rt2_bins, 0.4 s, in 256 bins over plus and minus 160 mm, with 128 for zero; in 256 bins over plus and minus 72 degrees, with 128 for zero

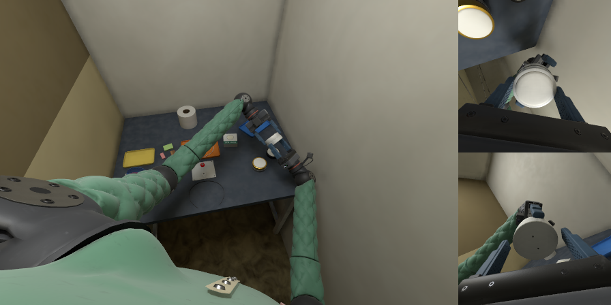R 785 116 192, 36 84 41, 91 -21 -36, 96. L 796 145 206, -26 -83 -49, 53 -55 64, 74. Camera 133 38 870, 57 28 -77, 44 -90 0

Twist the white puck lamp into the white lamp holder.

0 128 128 128 128 128 128 33 142 148 133 132 127 129 116
